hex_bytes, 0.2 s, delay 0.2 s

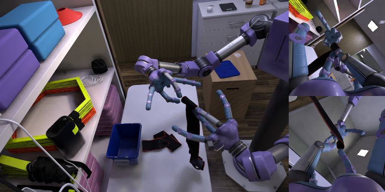R 56 614 600, 54 13 -83, 21 -98 -2, 14, tips 0 -16 179, 146 0 158, 0 17 179, -145 0 158. L 125 604 507, -54 -17 83, -11 -96 -27, 0, tips 0 5 181, 115 0 177, 4 -13 182, -115 0 177. Camera 1140, -10 69 71, 99 15 0

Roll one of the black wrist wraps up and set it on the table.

7E980C7F87F680F35EEDC800800800800800800800800800800800800800800800800800800FFF800800800800800800800800800800800800
